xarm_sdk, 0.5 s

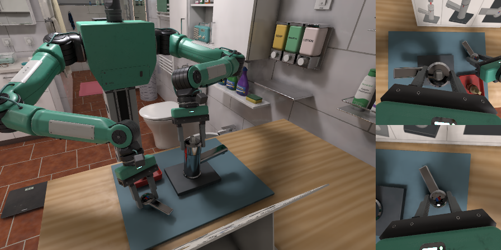R 735 -128 28, 42 8 -90, 19 -98 0, 43. L 700 48 145, 39 -11 -91, -26 -97 0, 57. Base. Camera 1172 -239 531, -76 43 -49, 49 87 1
right.set_servo_cartesian([735.5, -128.3, 28.3, 179.9, -25.4, 11.1])
right.set_gripper_position(331)
left.set_servo_cartesian([700.2, 47.6, 145.1, 179.9, -24.1, -14.9])
left.set_gripper_position(439)
base.move(0.0, 0.0, 0.0)

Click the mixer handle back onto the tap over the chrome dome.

right.set_servo_cartesian([736.5, -128.3, 31.5, 179.9, -25.4, 12.6])
right.set_gripper_position(257)
left.set_servo_cartesian([700.1, 48.3, 148.5, 180.3, -23.7, -14.8])
left.set_gripper_position(572)
